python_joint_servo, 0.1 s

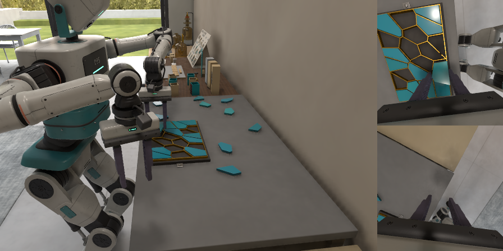R joints 111 80 -100 108 -83 100 -92, 390 -420 141, 0 0 -100, -86 -50 0, 55. L joints 100 23 -101 116 95 -80 14, 348 47 56, 0 0 -100, -98 -21 0, 54. Torso joints 298. Base. Camera 573 -956 568, -8 89 -45, 100 9 0
right.servo_j([1.946, 1.392, -1.738, 1.882, -1.446, 1.743, -1.604])
right.gripper.move(0.055)
left.servo_j([1.742, 0.393, -1.768, 2.029, 1.655, -1.389, 0.249])
left.gripper.move(0.054)
torso.move(0.298)
base.move(0.000, 0.000, 0.000)

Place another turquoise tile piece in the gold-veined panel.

right.servo_j([1.945, 1.394, -1.738, 1.882, -1.446, 1.742, -1.605])
left.servo_j([1.731, 0.393, -1.774, 2.023, 1.646, -1.382, 0.241])
left.gripper.move(0.045)
